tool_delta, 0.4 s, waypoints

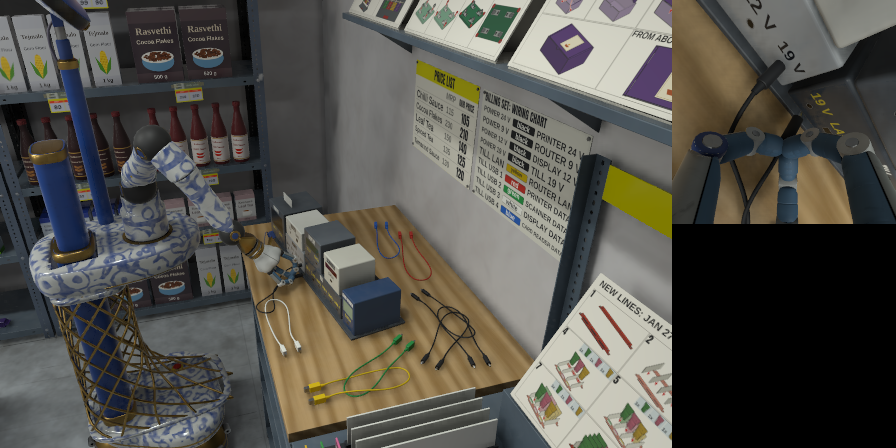R -149 909 1391, 64 74 20, 61 -33 -72, 1, tips 0 -9 133, 5 3 131, -6 8 134. Base. Camera 1790, -1 46 89, 100 2 0

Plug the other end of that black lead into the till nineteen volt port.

R507504507494495508499t500512491i488493489m514488486 B500500500
